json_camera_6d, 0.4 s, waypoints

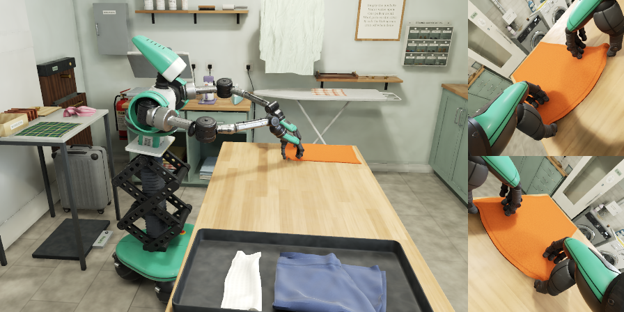R 288 -1 1960, 5 93 36, 98 -11 17, 51, tips 15 13 125, 21 78 126, 4 79 125, -13 78 121, -27 77 109. L 302 -65 2124, 4 94 35, -90 -12 41, 51, tips 15 -13 124, 21 -78 125, 4 -80 126, -13 -79 122, -27 -76 109. Base. Camera 879, 0 -93 -37
{"right": {"position": [0.288, -0.001, 1.960], "rotation": [-0.197, -0.348, 0.917, 0.979, -0.115, 0.167], "gripper": 0.051, "thumb": [0.015, 0.013, 0.125], "index": [0.021, 0.078, 0.126], "middle": [0.004, 0.079, 0.125], "ring": [-0.013, 0.078, 0.121], "little": [-0.027, 0.077, 0.109]}, "left": {"position": [0.302, -0.065, 2.124], "rotation": [-0.428, 0.335, -0.840, -0.903, -0.115, 0.414], "gripper": 0.051, "thumb": [0.015, -0.013, 0.124], "index": [0.021, -0.078, 0.125], "middle": [0.004, -0.080, 0.126], "ring": [-0.013, -0.079, 0.122], "little": [-0.027, -0.076, 0.109]}, "base": [0.000, 0.000, 0.000]}

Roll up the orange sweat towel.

{"right": {"position": [0.289, 0.002, 1.960], "rotation": [-0.195, -0.347, 0.917, 0.980, -0.112, 0.166], "gripper": 0.026, "thumb": [0.016, 0.032, 0.122], "index": [0.020, 0.065, 0.124], "middle": [0.004, 0.069, 0.124], "ring": [-0.013, 0.068, 0.122], "little": [-0.027, 0.070, 0.109]}, "left": {"position": [0.303, -0.062, 2.126], "rotation": [-0.424, 0.336, -0.841, -0.904, -0.114, 0.411], "gripper": 0.039, "thumb": [0.015, -0.018, 0.124], "index": [0.021, -0.074, 0.125], "middle": [0.004, -0.074, 0.126], "ring": [-0.013, -0.073, 0.122], "little": [-0.027, -0.075, 0.109]}, "base": [0.000, 0.000, 0.000]}
